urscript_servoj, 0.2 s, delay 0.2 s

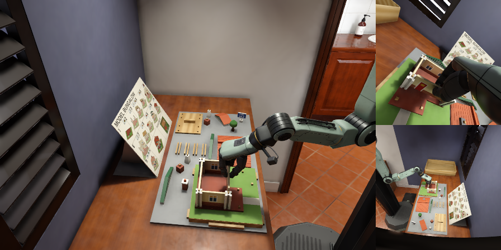R joints -35 -3 112 -22 -74 28, 508 224 125, 8 -3 -100, 99 9 8, 0, tips 20 46 148, 23 65 150, 8 54 76, -13 52 68. Torso joints 811. Base. Camera 419 915 809, 27 -78 -57, -95 -32 -1
servoj([-0.6076, -0.0493, 1.9591, -0.3773, -1.2879, 0.4951])
rq_move(255)
set_thumb([0.020, 0.046, 0.148])
set_index([0.023, 0.065, 0.150])
set_middle([0.008, 0.054, 0.076])
set_ring([-0.013, 0.052, 0.068])
set_torso([0.811])
set_base([0.000, 0.000, 0.0000])

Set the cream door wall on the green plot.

servoj([-0.6074, -0.0597, 1.9120, -0.3840, -1.2317, 0.5189])
set_thumb([0.024, 0.060, 0.144])
set_index([0.024, 0.051, 0.145])
set_ring([-0.013, 0.051, 0.068])
